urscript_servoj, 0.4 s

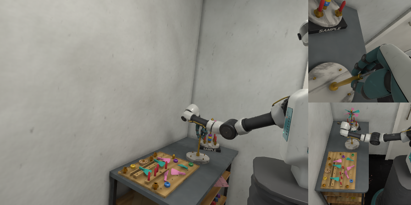R joints 51 25 45 -20 -110 105, 475 -562 173, 0 0 -100, -66 -75 0, 8, tips 15 36 124, 24 57 125, 5 61 124, -10 43 56, -22 42 51. Torso joints 456. Base. Camera 205 742 545, 46 -88 -12, -88 -47 9
servoj([0.8882, 0.4387, 0.7802, -0.3567, -1.9222, 1.8251])
rq_move(233)
set_thumb([0.015, 0.036, 0.124])
set_index([0.024, 0.057, 0.125])
set_middle([0.005, 0.061, 0.124])
set_ring([-0.010, 0.043, 0.056])
set_little([-0.022, 0.042, 0.051])
set_torso([0.456])
set_base([0.000, 0.000, 0.0000])

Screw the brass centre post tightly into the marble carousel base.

servoj([0.5770, 0.5283, 1.2774, -0.1987, -1.7680, 1.3108])
rq_move(238)
set_middle([0.005, 0.059, 0.124])
set_base([0.000, 0.000, 0.0001])
